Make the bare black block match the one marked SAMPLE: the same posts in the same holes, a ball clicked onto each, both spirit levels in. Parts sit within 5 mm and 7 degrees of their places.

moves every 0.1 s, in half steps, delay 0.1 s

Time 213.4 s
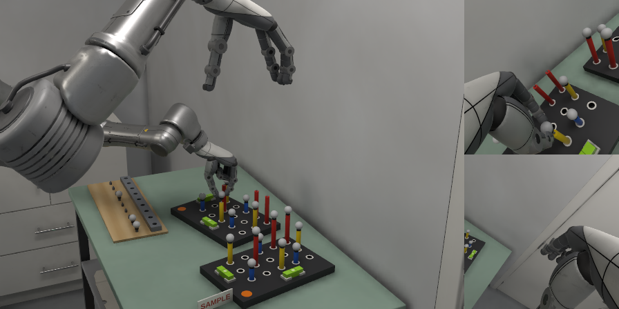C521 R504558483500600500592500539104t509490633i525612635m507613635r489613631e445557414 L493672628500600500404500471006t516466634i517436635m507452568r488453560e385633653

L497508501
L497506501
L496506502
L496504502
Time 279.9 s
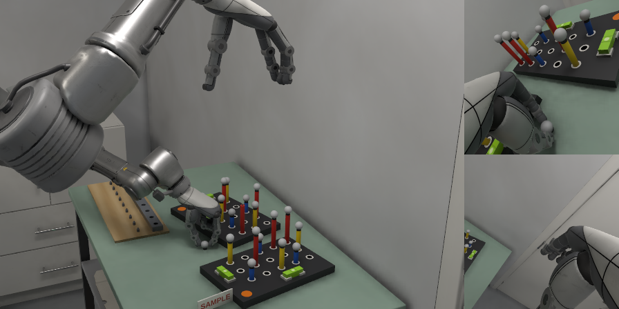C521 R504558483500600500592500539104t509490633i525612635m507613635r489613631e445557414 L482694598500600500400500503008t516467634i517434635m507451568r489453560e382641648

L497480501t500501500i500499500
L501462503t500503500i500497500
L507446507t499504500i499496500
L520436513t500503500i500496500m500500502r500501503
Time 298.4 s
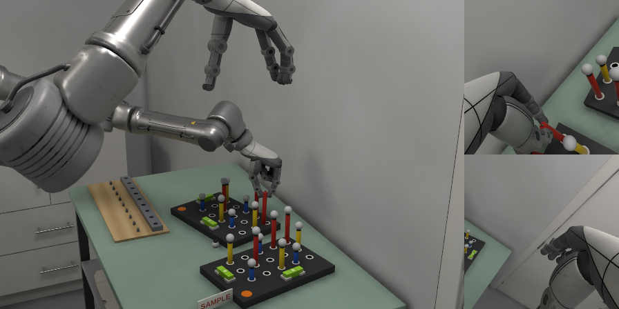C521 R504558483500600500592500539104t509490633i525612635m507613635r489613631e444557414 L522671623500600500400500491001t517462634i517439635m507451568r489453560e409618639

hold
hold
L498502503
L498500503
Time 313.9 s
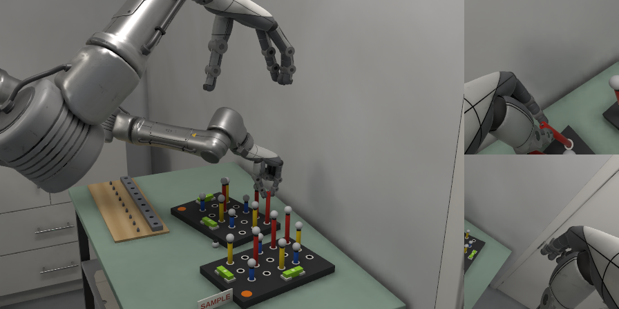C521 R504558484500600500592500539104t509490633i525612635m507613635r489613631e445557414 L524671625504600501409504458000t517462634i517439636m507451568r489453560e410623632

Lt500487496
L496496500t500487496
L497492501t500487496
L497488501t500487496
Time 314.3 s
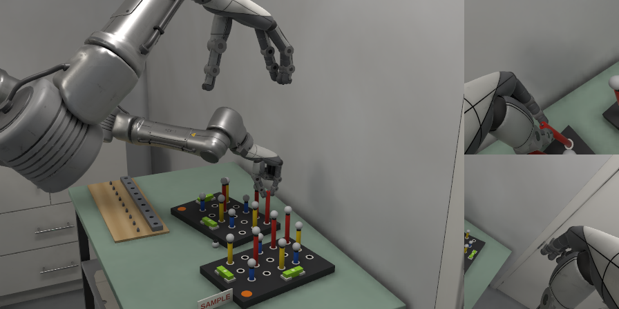C521 R504558483500600500592500539104t509490633i525612635m507613635r489613631e444557413 L524671625505600501409505458000t517462634i517439636m507451568r489453560e410623632

L497486501t500487496
L496488500t500487496
Lt500487496
Lt500487496
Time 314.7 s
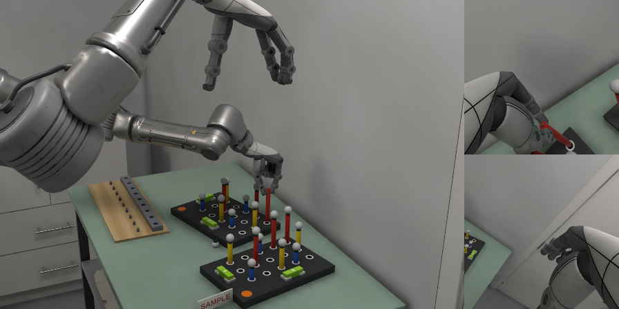C521 R504558483500600500592500539104t509490633i525612635m507613635r489613631e444557414 L524669625505600501409505458000t517462634i517439636m507451568r489453560e411622633

Lt500487496
Lt500487496
L497500501t500487496
L498504503t500487496
L499506506t500487496
L499508506t500487496
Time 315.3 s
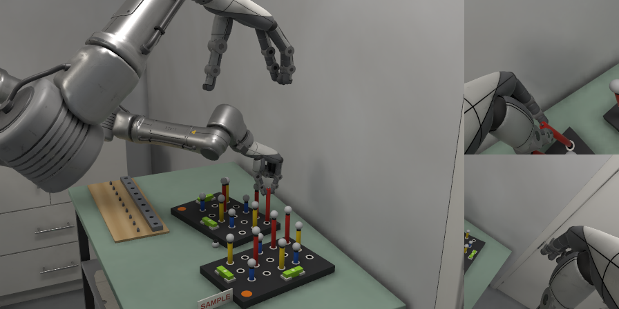C521 R504558483500600500592500539104t509490633i525612635m507613635r489613631e444557414 L524669625505600501409505458000t517462634i517439636m507451568r489453560e411622633

L498508503t500487496
L498508503t500487496
L498510503t500487496
L496514502t500487496
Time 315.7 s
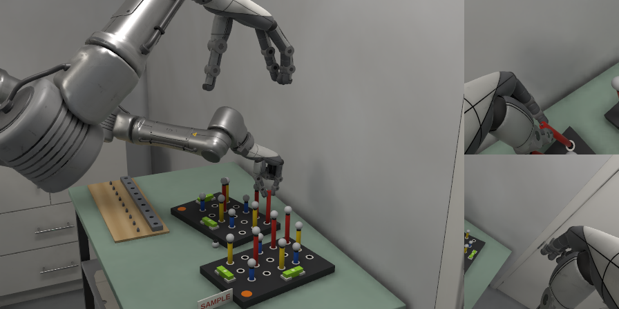C521 R504558483500600500592500539104t509490633i525612635m507613635r489613631e444557414 L524671625505600501409505458000t517462634i517439635m507451568r489453560e411622632

L496498502t500487496
Lt500487496
Lt500487496
Lt500487496
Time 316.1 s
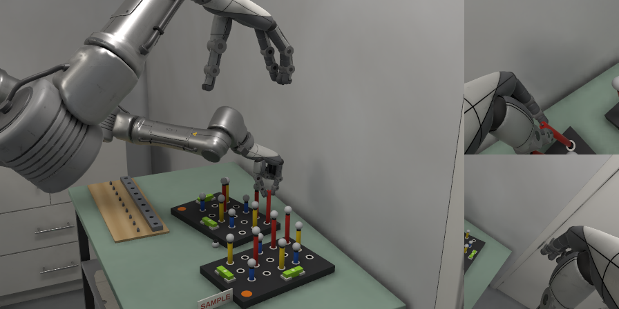C521 R504558483500600500592500539104t509490633i525612635m507613635r489613631e445557414 L525671626505600501409505458000t517462634i517439635m507451568r489453560e411622632

Lt500487496
Lt500487496
Lt500487496
L497504501t500487496
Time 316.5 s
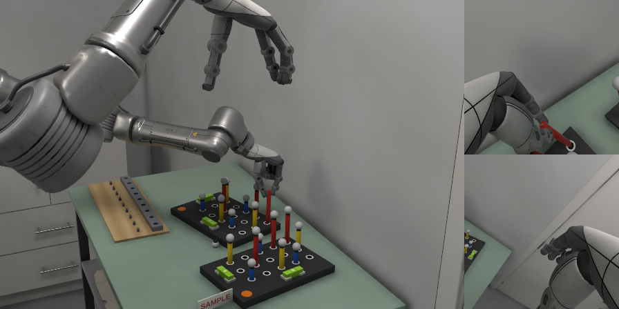C521 R504558483500600500592500539104t509490633i525612635m507613635r489613631e445557414 L524671626505600501409505458000t517462634i517439635m507451568r489453560e411622632

L497508501t500487496
L496512502t500487496
L495516501t500487496
L497498501500500500500t500487496
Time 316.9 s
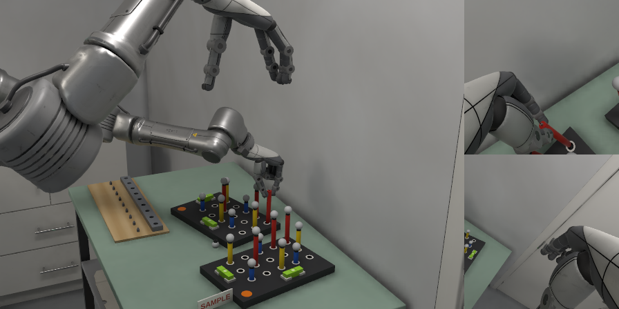C521 R504558483500600500592500539104t509490633i525612635m507613635r489613631e445557414 L525671626505600501409505458000t517462634i517439635m507451568r489453560e411622631

Lt500487496
Lt500487496
L495498501t500486495
Lt500486495
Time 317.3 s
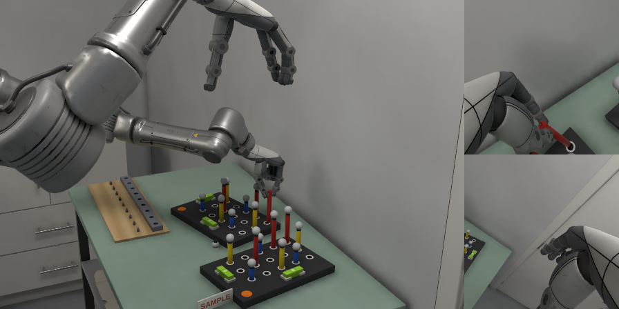C521 R504558484500600500592500539104t509490633i525612635m507613635r489613631e445557414 L525671626505600501409505458000t517462634i517439635m507451568r489453560e411622631

Lt500486495
Lt500487496
L497496501t500487496
L497490501t500487496
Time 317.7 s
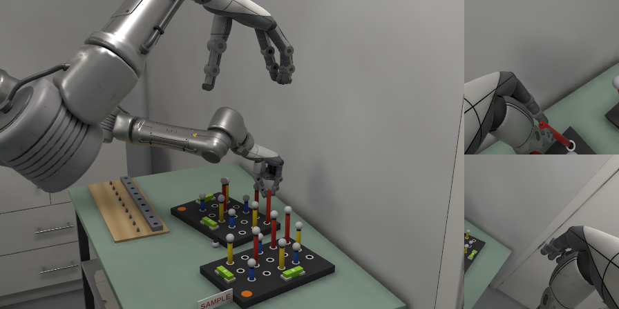C521 R504558483500600500592500539104t509490633i525612635m507613635r489613631e444557414 L525671626505600501409505458000t517462634i517439635m507451568r489453560e411623632

L496486500t500487496
L496486500t500487496
Lt500487496
Lt500487496
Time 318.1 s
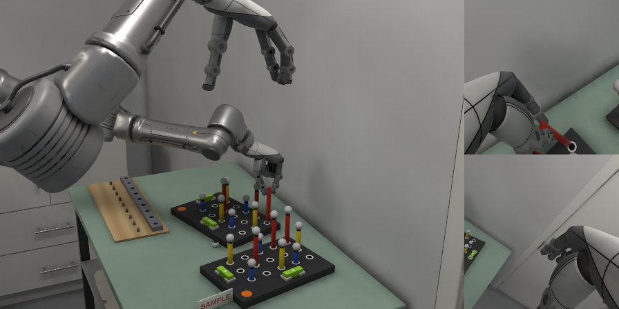C521 R504558483500600500592500539104t509490633i525612635m507613635r489613631e444557414 L525669626505600501409505458001t517462634i517439635m507451568r489453560e411622632

L497498501t500486496
Lt500486496
Lt500487495
L496500500t500487495
L496504500t500487495
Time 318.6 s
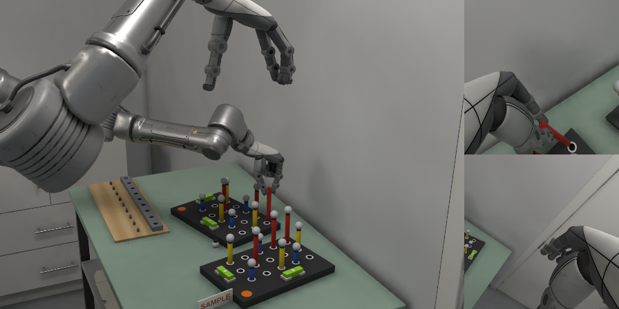C521 R504558483500600500592500539104t509490633i525612635m507613635r489613631e444557414 L525669626505600501409505458000t517462634i517439635m507451568r489453560e411622632

L496508500t500487496
L496510500t500487496
L496510500t500487496
L495510501t500487496
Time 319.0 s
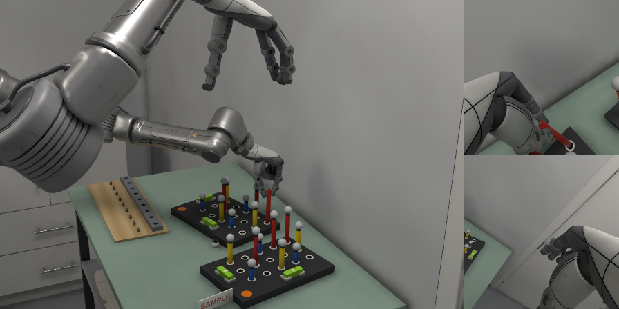C521 R504558483500600500592500539104t509490633i525612635m507613635r489613631e444557414 L524671625505600501409505458001t517462634i517439635m507451568r489453560e411623632

L495510501t500487496
L495512501t500487496
L496498502t500487496
Lt500487496
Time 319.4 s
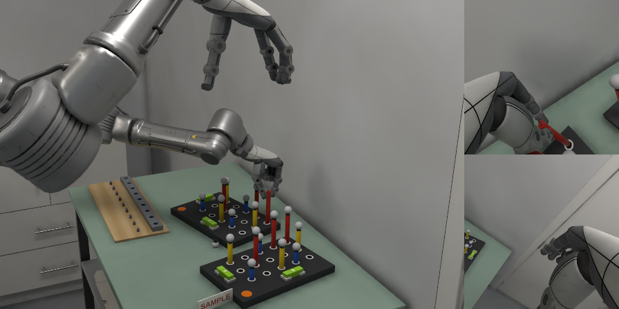C521 R503558483500600500592500539104t509490633i525612635m507613635r489613631e445557414 L524672625505600501409505458000t517462634i517439635m507451568r489453560e410623631

Lt500486496
L497498501t500486496
Lt500487496
Lt500487495
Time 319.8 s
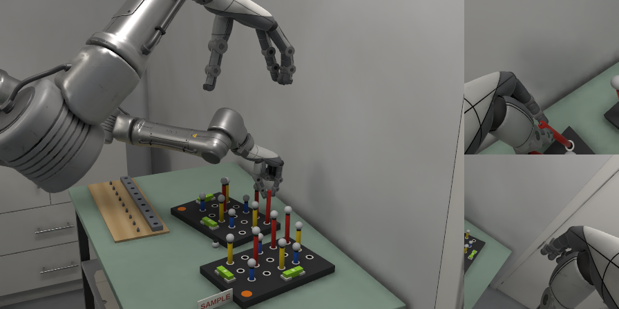C521 R504558484500600500592500539104t509490633i525612635m507613635r489613631e445557414 L525671625505600501409505458000t517462634i517439635m507451568r489453560e411623632

L495502501t500487495
L496506502t500487496
L496508502t500487496
L496512502t500487496
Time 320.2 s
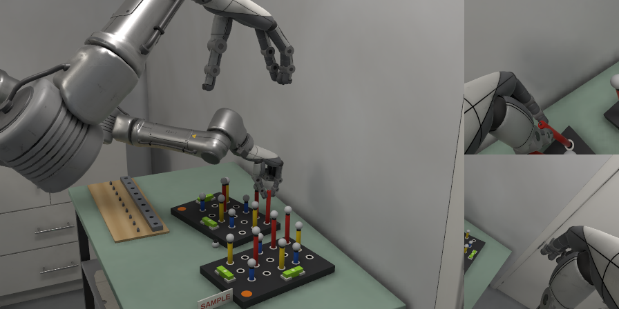C521 R504558483500600500592500539104t509490633i525612635m507613635r489613631e445557414 L524672625505600501409505458000t517462634i517439635m507451568r489453560e410623631

L496516502t500487496
L497498501t500487496
Lt500487496
Lt500487496
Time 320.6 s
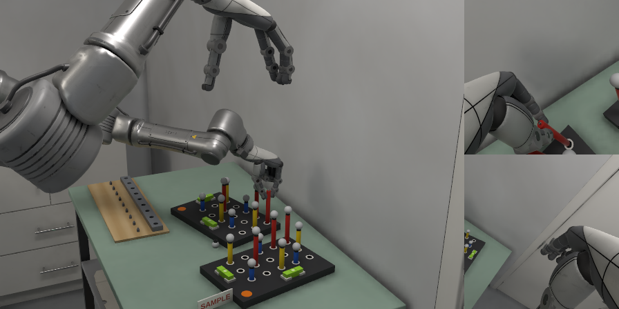C521 R504558483500600500592500539104t509490633i525612635m507613635r489613631e445557414 L524672625505600501409505458000t517462634i517439635m507451568r489453560e411623631

Lt500487496
Lt500487496
Lt500486496
L495496501t500486496
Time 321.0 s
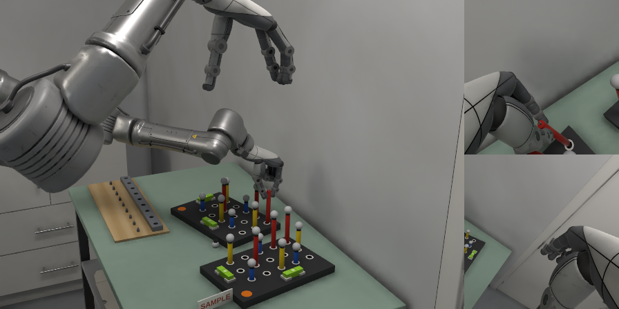C521 R504558483500600500592500539104t509490633i525612635m507613635r489613631e444557414 L524672625505600501409505458000t517462634i517439635m507451568r489453560e410623631

L497492501t500487496
L497488501t500487496
L497486501t500487496
L495490501t500487496
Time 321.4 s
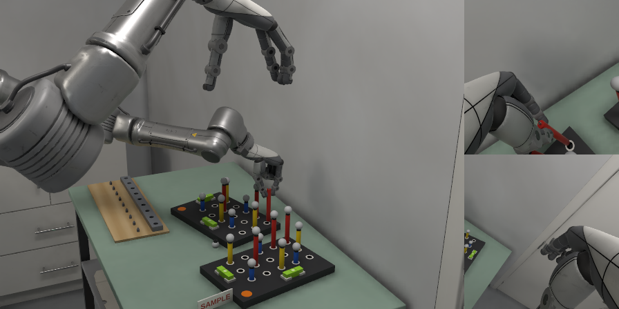C521 R504558483500600500592500539104t509490633i525612635m507613635r489613631e445557414 L524670625505600501409505458000t517462634i517439635m507451568r489453560e410623632

Lt500487495
L497496501t500487495
Lt500487496
Lt500487496
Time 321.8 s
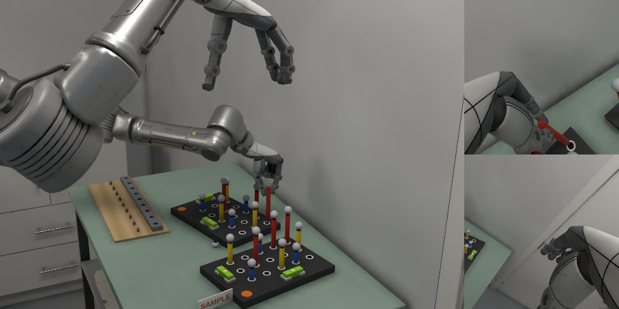C521 R504558483500600500592500539104t509490633i525612635m507613635r489613631e444557414 L524669625505600501409505458000t517462634i517439635m507451568r489453560e410623632

L496504500t500487496
L496518500t500487496
L495526501t500487496
Lt500487496
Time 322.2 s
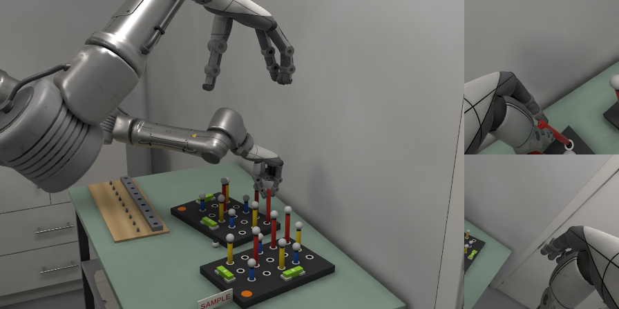C521 R504558483500600500592500539104t509490633i525612635m507613635r489613631e444557414 L524672625505600501409505458000t517462634i517439635m507451568r489453560e410623631

L496506500t500487496
Lt500487496
Lt500487496
L496504502t500487496
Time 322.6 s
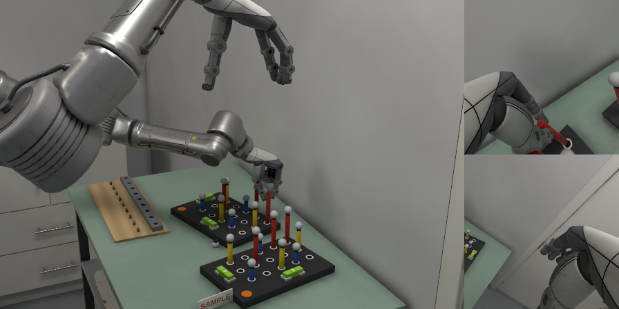C521 R504558483500600500592500539104t509490633i525612635m507613635r489613631e445557414 L524673625505600501409505458000t517462634i517439635m507451568r489453560e410624631

Lt500487496
L496502502t500487496
L497500501t499487496
L497500498t499487496
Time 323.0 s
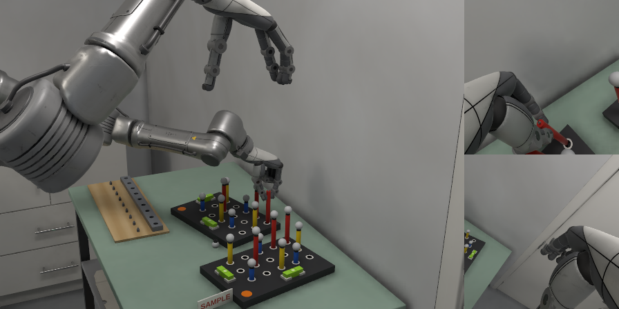C521 R504558483500600500592500539104t509490633i525612635m507613635r489613631e445557414 L524673625505600501409505458000t517461634i517439635m507451567r489453560e410624631

L497498498t499487496
L494496499t499487495
Lt499487495
L495496504t499487495
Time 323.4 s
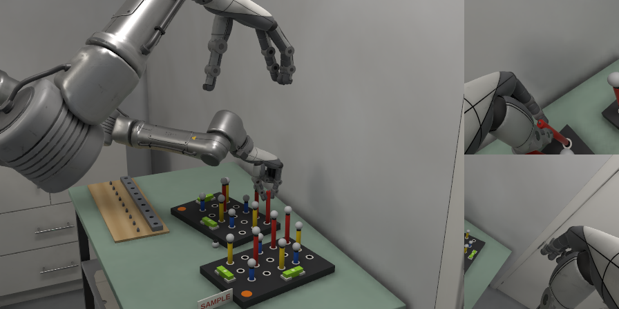C521 R504558483500600500592500539104t509490633i525612635m507613635r489613631e445557414 L524673625505600501409505458000t517462634i517439635m507451567r489453560e410624631

Lt499487496
Lt499487496
L496500502t499487496
L496502502t500486496
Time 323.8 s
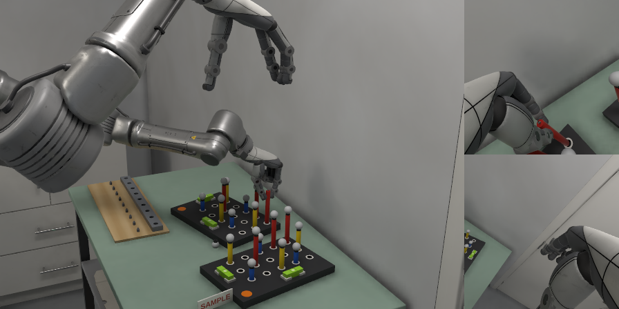C521 R504558483500600500592500539104t509490633i525612635m507613635r489613631e445557414 L524673625505600501409505458000t517462634i517439635m507451567r489453560e410624631

L496502502t500486496
L497504501t500486495
Lt500486495
L497502498t500486495
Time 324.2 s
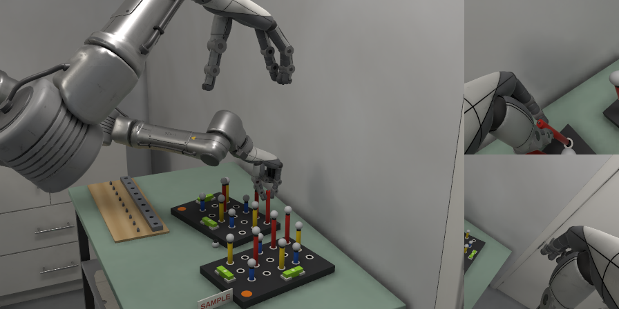C521 R504558483500600500592500539104t509490633i525612635m507613635r489613631e445557414 L524673625505600501409505458000t517462634i517439635m507451567r489453560e410624631

L497500501t500486496
L499498502t500486496
L500496500t500486496
L498496499t500486495
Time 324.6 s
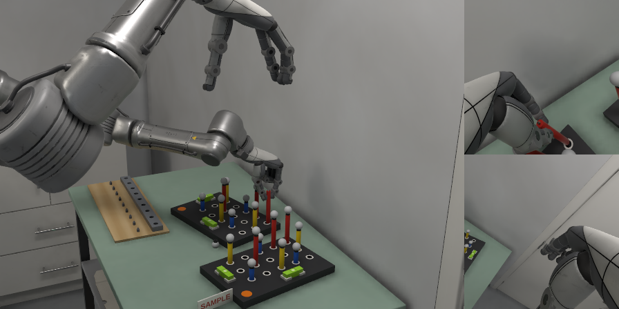C521 R504558483500600500592500539104t509490633i525612635m507613635r489613631e445557414 L524673625505600501409505458000t516462634i517439635m507451567r489453560e410624631

Lt499487495
L495500501t499487495
Lt499487496
L497502501t499487496
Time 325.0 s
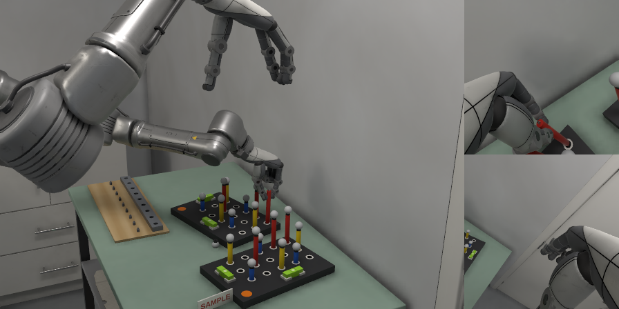C521 R504558483500600500592500539104t509490633i525612635m507613635r489613631e445557414 L524673625505600501409505458000t517462634i517439635m507451567r489453560e410624631

L497504501t499487496
Lt500486495
L498502499t500486495
L499498497t500486495
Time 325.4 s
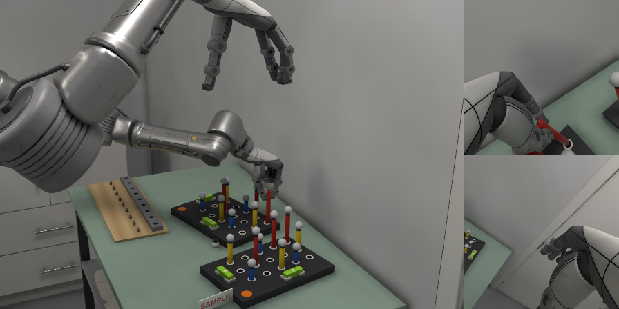C521 R504558483500600500592500539104t509490633i525612635m507613635r489613631e445557414 L524673625505600501409505458000t517462634i517440635m507451567r489453560e410624631

Lt500486495
L496498500t500486495
L491496499t500486495
L491498499t500486495
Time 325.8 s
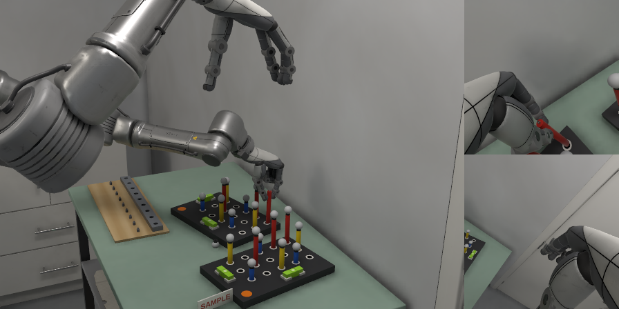C521 R504558483500600500592500539104t509490633i525612635m507613635r489613631e445557414 L525673625505600501409505458000t517462634i517439635m507451567r489453560e411624630

L496500500t500486496
Lt500486496
L498502499t500486496
L497502501t500486495
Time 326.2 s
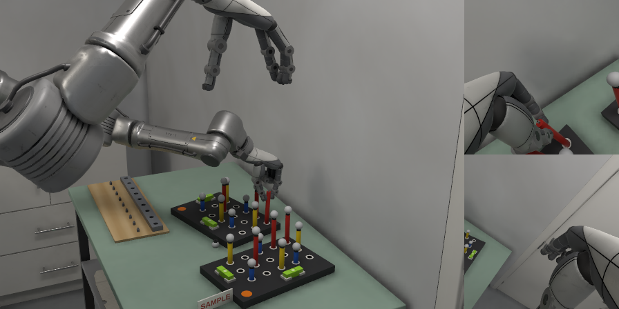C521 R504558483500600500592500539104t509490633i525612635m507613635r489613631e445557414 L524673625505600501409505458001t516462634i517439635m507451567r489453560e410624631

L496502502t500486495
L496504502t500486495
L495506501t500487496
Lt500487496
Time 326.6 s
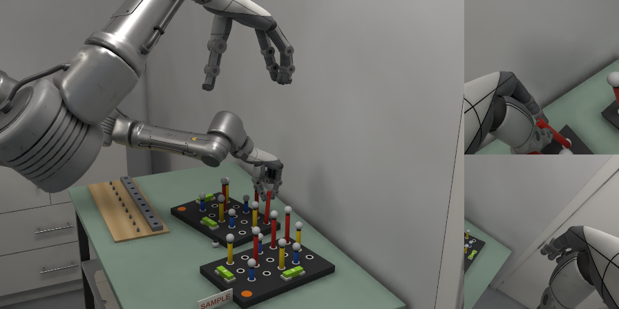C521 R504558483500600500592500539104t509490633i525612635m507613635r489613631e445557414 L524673625505600501409505458000t517461634i517439635m507451567r489453560e410624630

L496504500t500487496
L497504501t500487496
Lt500487496
Lt500487496
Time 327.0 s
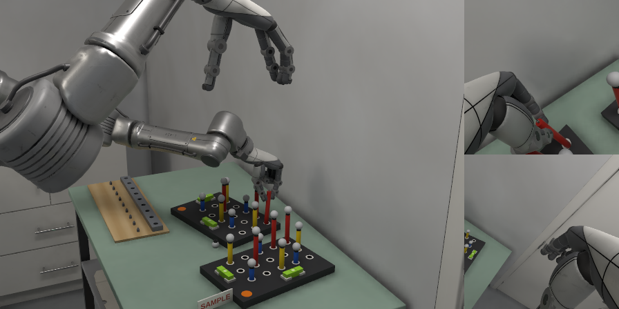C521 R504558483500600500592500539104t509490633i525612635m507613635r489613631e445557414 L524673625505600501409505458000t517462634i517439635m507451567r489453560e410624630

L495502501t500487496
Lt500487496
Lt500487496
L497502501t500487496
Lt500487496
L494500499t500487496
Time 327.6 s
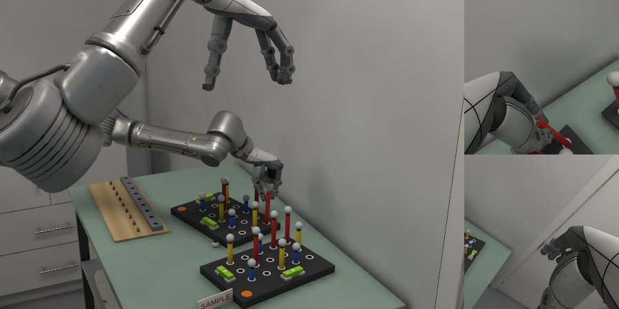C521 R504558483500600500592500539104t509490633i525612635m507613635r489613631e445557414 L524673625505600501409505458000t517462634i517439635m507451567r489453560e410624630

L493498500t500487496
Lt500486496
L493496503t500486495
L495498504t500486495
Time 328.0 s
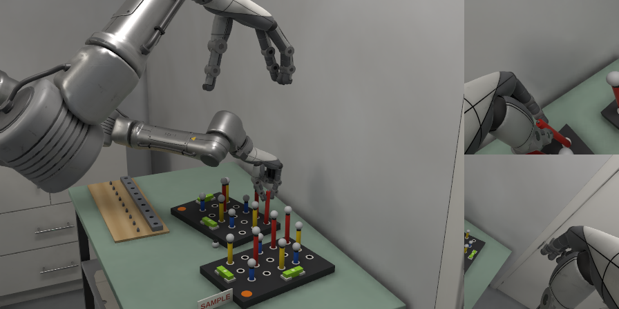C521 R504558483500600500592500539104t509490633i525612635m507613635r489613631e445557414 L524673624505600501409505458001t517462634i517439635m507451567r489453560e410625631

Lt500486495
L497502501t500487496
Lt500487496
Lt500487496
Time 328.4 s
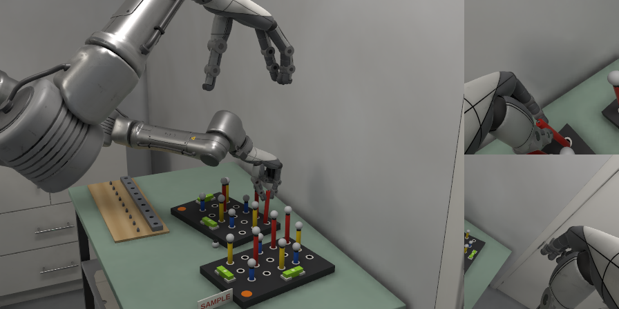C521 R504558483500600500592500539104t509490633i525612635m507613635r489613631e445557414 L524673625505600501409505458000t517462634i517439635m507451567r489453560e410625631

Lt500486495
L496500502t500486495
L497498505t500486496
Lt500487496
L495496504t500487496
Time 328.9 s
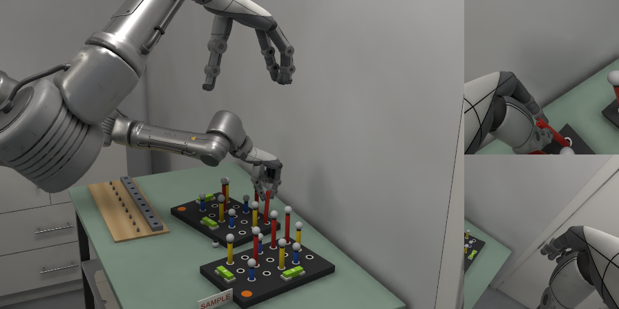C521 R504558483500600500592500539104t509490633i525612635m507613635r489613631e445557414 L524673625505600501409505458000t517462634i517439635m507451567r489453560e410625631

L498496503t500486495
L499498502t500486495
L497500501t500486495
L496502500t500486496
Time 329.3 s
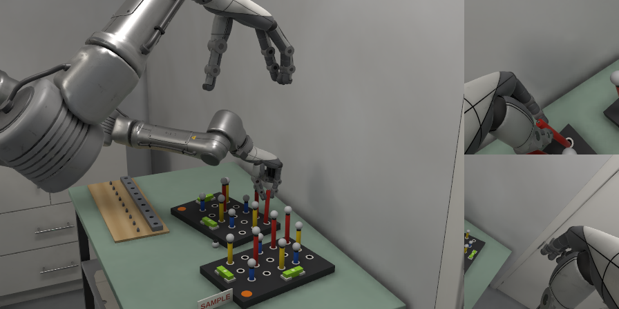C521 R504558483500600500592500539104t509490633i525612635m507613635r489613631e445557414 L524673626505600501409505458000t517462634i517439635m507451567r489453560e410624631

L496504500t500487496
Lt500487496
L496502502t500486495
L498500503t500486495
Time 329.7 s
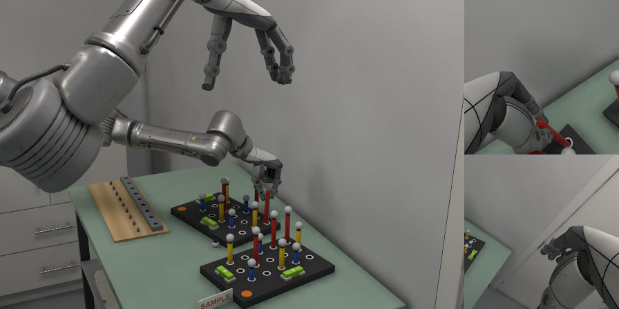C521 R504558483500600500592500539104t509490633i525612635m507613635r489613631e445557414 L524673625505600501409505458000t517462634i517439635m507451567r489453560e410625631

L500498504t500486495
L499498502t500487496
L498496499t500487496
L499496497t500487496
